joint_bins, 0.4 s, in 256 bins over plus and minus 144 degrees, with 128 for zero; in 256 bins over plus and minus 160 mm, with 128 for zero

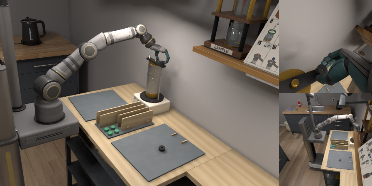R joints -11 49 -27 34 -13 63 62, 693 -73 1175, 27 -3 -96, 52 -84 18, 28, tips 12 18 104, 21 58 105, 4 58 105. Torso joints 579. Base. Camera -255 -1155 1663, 54 72 -44, 82 -56 8

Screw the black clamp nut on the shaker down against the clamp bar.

141 117 146 145 137 107 85 114 128 124 128 128 131 128 128 131 128 128 128 128 128
